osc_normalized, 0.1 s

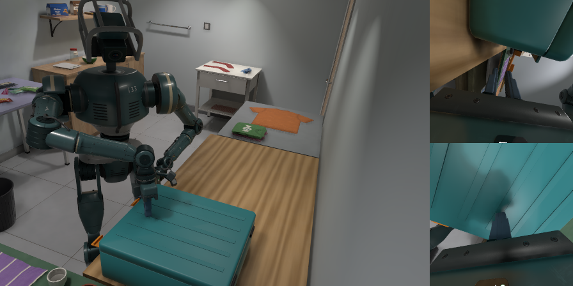R 481 28 940, 15 1 -99, 99 0 15, 0. L 269 54 846, 68 -68 -28, 19 -20 96, 17. Base. Camera 1319 -182 1646, -79 42 -45, 42 90 9

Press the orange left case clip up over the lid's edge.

[0.000, 0.000, 0.000, 0.000, 0.000, 0.000, 1.00, 0.017, -0.024, -0.015, 0.018, 0.002, -0.001, 0.79, 0.000, 0.000, 0.000]
